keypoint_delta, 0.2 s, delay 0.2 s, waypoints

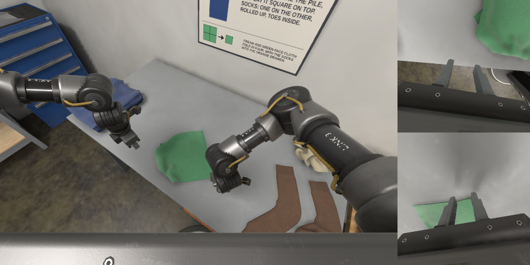R 89 702 274, 0 91 41, 5 41 -91, 30. L -271 583 368, -3 99 16, 70 13 -70, 41. Base. Head 0 54. Camera 1562, 0 81 58, 100 0 0

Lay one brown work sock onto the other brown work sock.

R498479509495511483503504471 L533500519507498525487497499 B500500500 E500500
